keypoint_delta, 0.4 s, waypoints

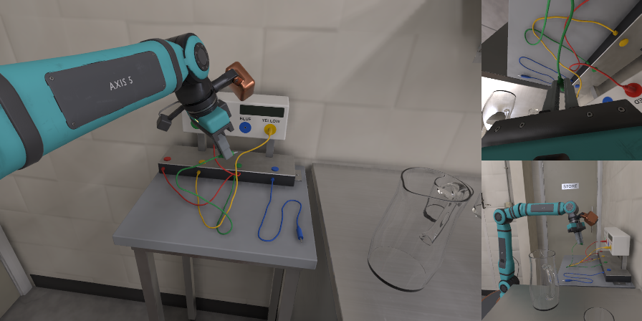R -27 305 572, 35 92 20, -54 1 84, 11. Camera 1374, 2 50 87, 100 -3 0

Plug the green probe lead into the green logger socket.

R452501566438499570432498525
